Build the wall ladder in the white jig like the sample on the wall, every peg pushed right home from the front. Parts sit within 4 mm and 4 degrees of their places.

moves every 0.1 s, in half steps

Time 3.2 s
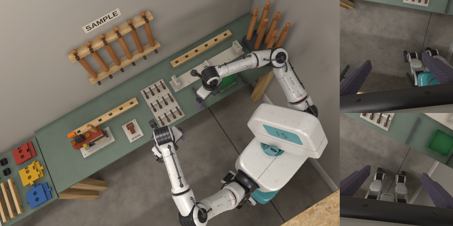C570 R511814371500600500567500574128e583758396 L467789301500600500567500574128e491746237

B498500559
B499501550
B499500541
L499500503 B499500530
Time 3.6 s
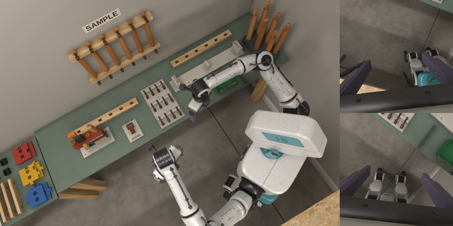C570 R500814359500600500556500583128e567758393 L468789283500600500556500583128e501746222

R502500504 B500500519
L502498504 B501500508
R501500502 B507500500
B519500495
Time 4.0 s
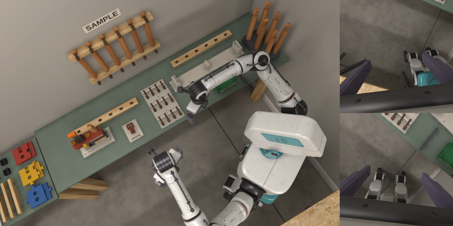C570 R498814358500600500554500584128e563758393 L467788282500600500554500584128e503746220

B533500492
B545499490
B554499488
B559499487
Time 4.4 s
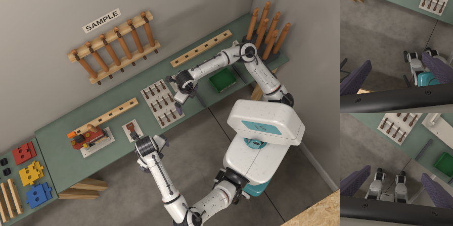C570 R483814373500600500557500582128e551758404 L449789297500600500557500582128e486746233

B559500487
B555500487
B548499489
B538499492
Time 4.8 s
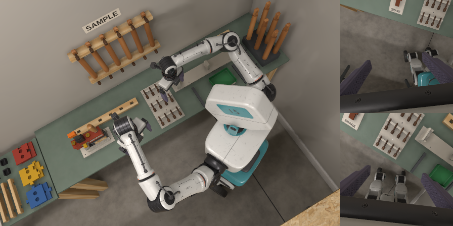C570 R466814390500600500560500580128e535758419 L429789316500600500560500580128e463746250

B525500494
B510500497
hold
hold
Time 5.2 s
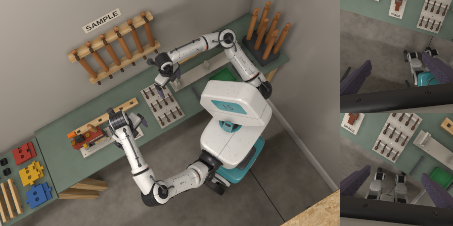C570 R464814393500600500560500580128e531758423 L427789319500600500560500580128e457746255

hold
hold
hold
hold
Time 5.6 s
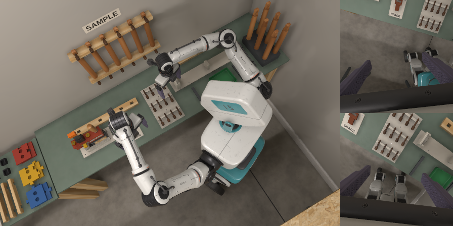C570 R464814393500600500560500580128e531758423 L426789319500600500560500580128e457746255

hold
hold
R505508513500496500460
R511518528500492500460
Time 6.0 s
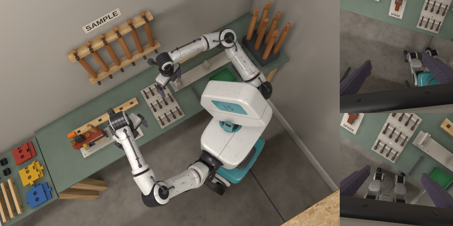C570 R464815394500600500559500580128e532759424 L426789319500600500560500580128e457746255

R521534552500486500460
R529546571500478500500
R533554582500476500460e545532555
R535556588500474500466e549534553
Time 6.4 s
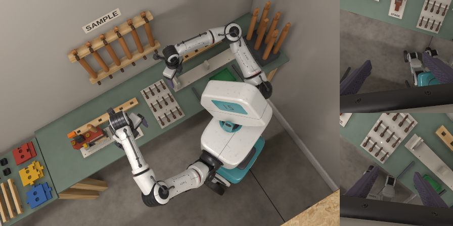C570 R471826410500600500545500589088e539765435 L426789319500600500560500580128e457746255

R536556589500474500500e550540551
R536558589500474500500e549542544
R535558588502474499500e548540538
R534558589502474499500e547538534
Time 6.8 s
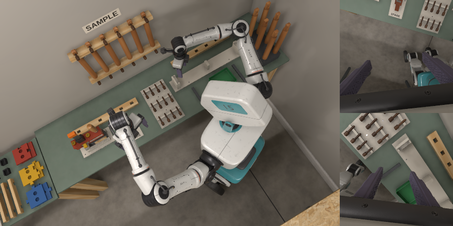C570 R479838430500600500526500597067e551774445 L426789319500600500560500580128e457746255

R534556589500474500500e546538530
R536558589500474500500e545538526
R536558589502474499500
R535556588502472499500
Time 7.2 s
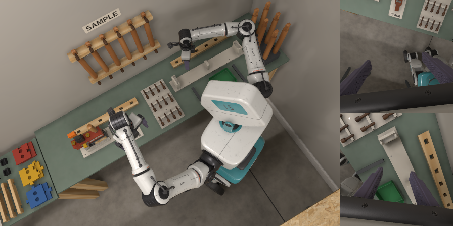C570 R486851450500600500506500600067e560782451 L426789319500600500560500580128e457746255

R534556589500472500500
R535558590500474500500
R536558589503474501500e525528509
R535556588503474501500e517522507
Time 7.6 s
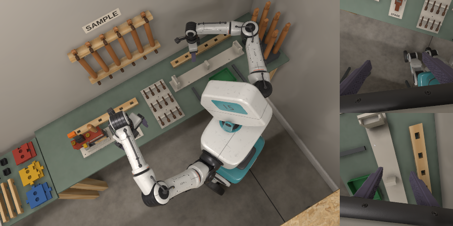C570 R494864469500600500486500599067e567790454 L426789319500600500560500580128e457746255

R534556589502474499500
R534556589500472500500
R535558588501472502500
R535556588503474501500
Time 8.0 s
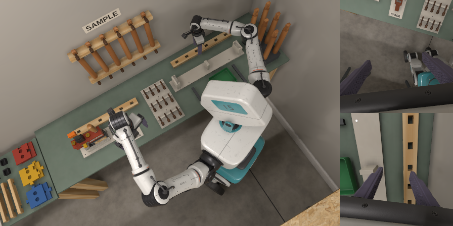C570 R502877489500600499466501594067e568797455 L426789319500600500560500580128e457746255

R533554587503476501500
R528550578503476501500
R521538557502482499500
R513522536500488500500
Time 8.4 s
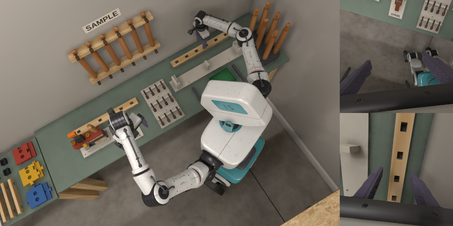C570 R508886503501600499453501588067e563804455 L426789319500600500560500580128e457746255

R505510518
R501502506503498501500
hold
hold
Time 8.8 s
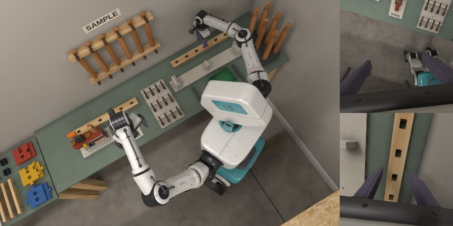C570 R508887505500600500450500587067e562805454 L426789319500600500560500580128e457746255

R500514500e496498500
R499528498
R497542499
R497554499
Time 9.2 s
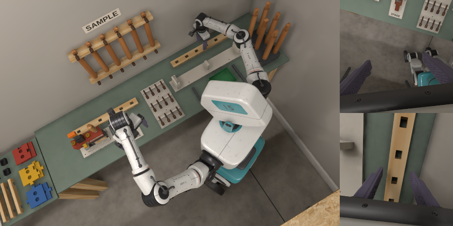C570 R508892505500600500451500587067e561807454 L426789319500600500560500580128e457746255

R499558498500502500500
R499556498
R497546499
R498532501
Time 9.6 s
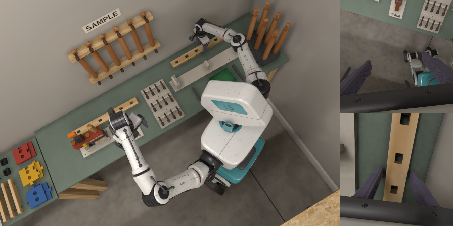C570 R508905504500600500451500587067e557814453 L426789319500600500560500580128e457746255

R500516500
hold
R500500500
R500500500500500500460
R500500500500500500460
R500500500500500500460
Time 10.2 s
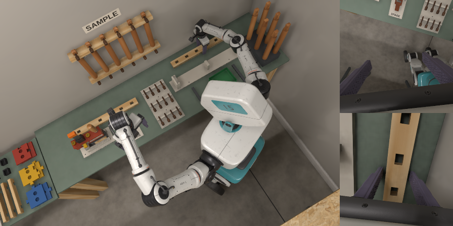C570 R508906504500600500451500587067e557815452 L426789319500600500560500580128e457746255

hold
R500500500500500500460
R500500500500500500490
R500498500500500500490
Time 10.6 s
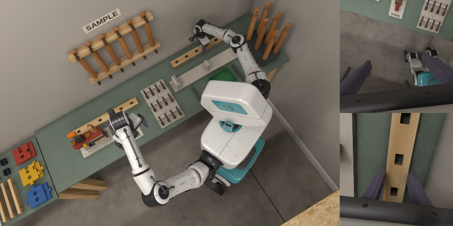C570 R508906504500600500451500587050e557815452 L426789319500600500560500580128e457746255

R500486500500500500490
R499470498
R502448490
R505428479e541448512
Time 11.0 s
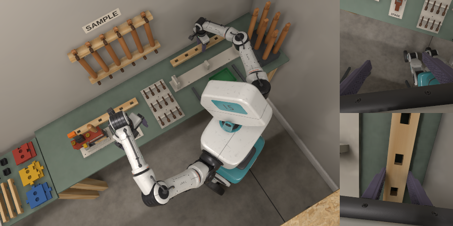C570 R508898503500600500451500587050e560811454 L426789319500600500560500580128e457746255

R508418464
R511416449
R514418441
R513422436
